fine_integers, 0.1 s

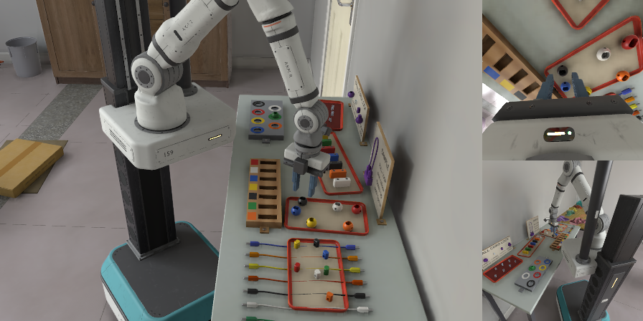R 470 207 60, -1 0 -100, 93 37 -1, 36. Base. Camera 1222 -523 846, -68 47 -56, 57 82 0
47033,20727,6018,-17607,-25941,71,3580,0,0,0

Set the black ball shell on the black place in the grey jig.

47006,20771,5840,-17610,-26030,116,3580,0,0,-1
